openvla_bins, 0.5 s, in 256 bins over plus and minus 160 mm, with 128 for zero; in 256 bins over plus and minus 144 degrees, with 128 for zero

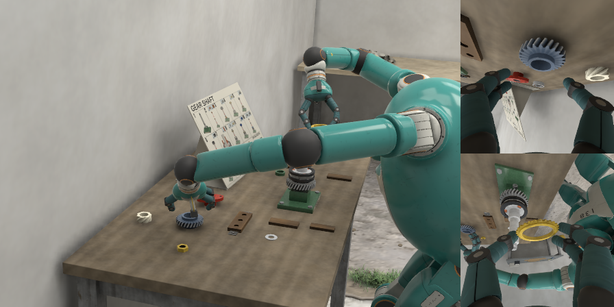R 285 -88 1965, 5 95 -30, 100 -6 -1, 58, tips 0 -39 146, 12 40 146, -12 31 146. L -112 146 1763, -4 45 89, -99 12 -10, 85, tips 0 52 146, 12 -50 147, -12 -51 147. Camera 766, 3 -95 -32

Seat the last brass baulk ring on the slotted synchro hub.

84 130 70 128 135 130 88 128 128 128 128 128 128 128 128 128 128 128 128 128 128 128 174 128 128 128 128 128 128 128 128 128
